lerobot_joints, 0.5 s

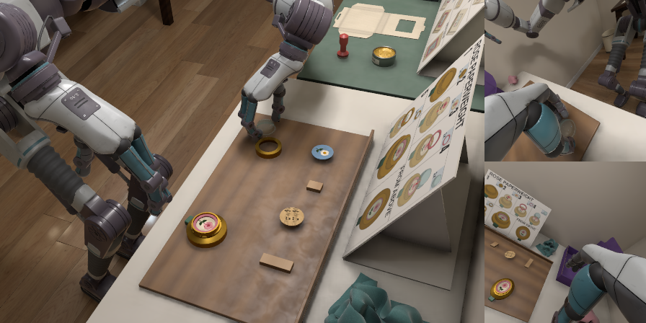R joints 83 76 -12 129 -102 97 -139, 580 -390 287, 0 0 -100, 100 0 0, 119, tips 21 -14 152, 30 130 154, 6 130 155. L joints 91 49 -56 120 102 -82 -49, 555 98 32, 0 0 -100, 38 93 0, 44, tips 22 -26 153, 30 -91 154, 6 -90 155. Torso joints 289. Camera 1040 -779 834, -39 62 -68, 87 48 -7
{"right_j1.pos": 83.1, "right_j2.pos": 76.1, "right_j3.pos": -12.5, "right_j4.pos": 129.2, "right_j5.pos": -101.8, "right_j6.pos": 97.2, "right_j7.pos": -138.8, "right_grip.pos": 100, "right_thumb_x.pos": 21.3, "right_thumb_y.pos": -13.5, "right_thumb_z.pos": 151.9, "right_index_x.pos": 30.0, "right_index_y.pos": 129.5, "right_index_z.pos": 153.6, "right_middle_x.pos": 5.7, "right_middle_y.pos": 130.2, "right_middle_z.pos": 154.5, "left_j1.pos": 91.4, "left_j2.pos": 49.5, "left_j3.pos": -56.1, "left_j4.pos": 119.9, "left_j5.pos": 101.8, "left_j6.pos": -81.5, "left_j7.pos": -48.9, "left_grip.pos": 37, "left_thumb_x.pos": 21.5, "left_thumb_y.pos": -25.8, "left_thumb_z.pos": 153.4, "left_index_x.pos": 29.5, "left_index_y.pos": -90.6, "left_index_z.pos": 154.4, "left_middle_x.pos": 6.2, "left_middle_y.pos": -89.9, "left_middle_z.pos": 154.6, "t1.pos": 288.5}

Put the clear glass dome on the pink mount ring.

{"right_j1.pos": 83.1, "right_j2.pos": 76.0, "right_j3.pos": -12.5, "right_j4.pos": 129.2, "right_j5.pos": -101.8, "right_j6.pos": 97.2, "right_j7.pos": -138.8, "right_grip.pos": 100, "right_thumb_x.pos": 21.2, "right_thumb_y.pos": -13.5, "right_thumb_z.pos": 151.9, "right_index_x.pos": 30.0, "right_index_y.pos": 129.5, "right_index_z.pos": 153.6, "right_middle_x.pos": 5.7, "right_middle_y.pos": 130.2, "right_middle_z.pos": 154.5, "left_j1.pos": 91.4, "left_j2.pos": 49.5, "left_j3.pos": -56.1, "left_j4.pos": 119.9, "left_j5.pos": 101.8, "left_j6.pos": -81.5, "left_j7.pos": -48.9, "left_grip.pos": 28, "left_thumb_x.pos": 21.7, "left_thumb_y.pos": -30.7, "left_thumb_z.pos": 153.0, "left_index_x.pos": 29.5, "left_index_y.pos": -82.9, "left_index_z.pos": 154.4, "left_middle_x.pos": 6.2, "left_middle_y.pos": -87.5, "left_middle_z.pos": 154.7, "t1.pos": 288.5}
